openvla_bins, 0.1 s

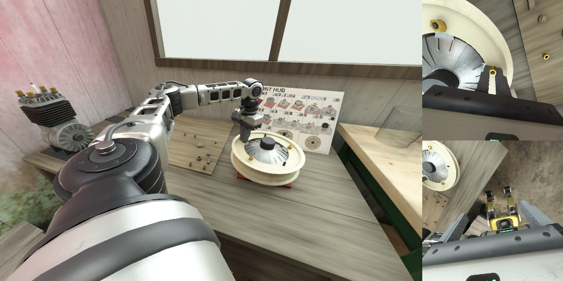R 246 -79 49, 0 82 57, 51 49 -71, 110. L 141 -8 609, 0 82 57, -55 -47 69, 13. Base. Head 60 35. Camera 451, 0 -82 -57

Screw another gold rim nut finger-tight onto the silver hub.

128 128 128 128 128 128 255 128 128 128 128 128 128 0 128 128 128 128 128
